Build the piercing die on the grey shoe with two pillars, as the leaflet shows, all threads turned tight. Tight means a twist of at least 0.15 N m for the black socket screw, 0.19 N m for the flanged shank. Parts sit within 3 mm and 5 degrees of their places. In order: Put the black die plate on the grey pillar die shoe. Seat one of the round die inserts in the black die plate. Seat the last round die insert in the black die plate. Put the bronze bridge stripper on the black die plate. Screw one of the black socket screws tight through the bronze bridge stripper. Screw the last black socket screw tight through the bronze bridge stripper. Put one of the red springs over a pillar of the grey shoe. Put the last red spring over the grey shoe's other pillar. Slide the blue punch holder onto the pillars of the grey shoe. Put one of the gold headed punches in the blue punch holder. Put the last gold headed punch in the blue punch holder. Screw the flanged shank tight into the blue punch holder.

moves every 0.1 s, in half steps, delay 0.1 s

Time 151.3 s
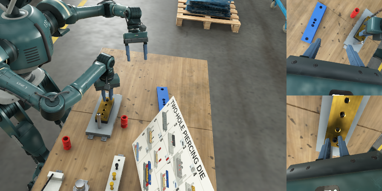C542 R472716484501600501410501456021e430671422 L506681518513584447403499476072e463659609

R497500499500392500500
R500500500499390498500
R500500500499390498500
R500500500500390500500
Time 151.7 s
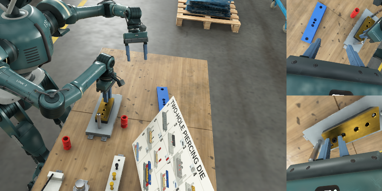C542 R472716484501600501472501404021e431667421 L506681518513584447403499476072e463659609

R500500500500390500500
R500500500500390500500
R500500500502390499500
R500500500502392499500
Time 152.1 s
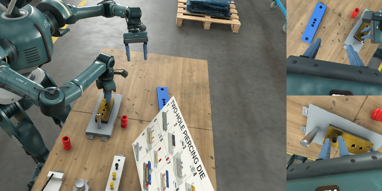C542 R472716485500600501553500415021e431664421 L506681518513584447403499476072e463659609

R500500500499392498500
R500500500499392498500
R500500500500390500500
R500500500500390500500
